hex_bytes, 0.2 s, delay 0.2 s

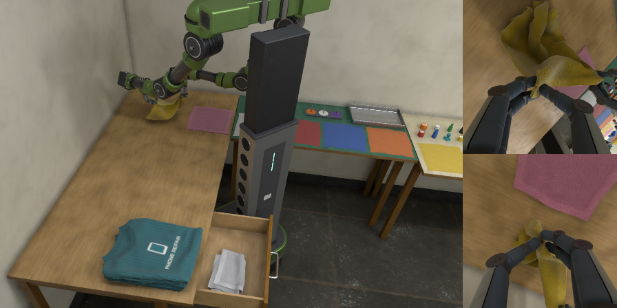R -240 1186 1916, -5 99 13, 35 13 -93, 2, tips 0 -8 142, 12 10 145, -12 13 146. L -387 1175 1823, 34 92 21, 78 -40 49, 0, tips 0 6 141, 12 -8 144, -12 -6 144. Base. Camera 2113, 3 65 76, 100 -5 0

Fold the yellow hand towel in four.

7F280D7898017FD7E1FFF8008008008008008008008008007F27DD77C84184273FFFF800800800800800800800800800800800800
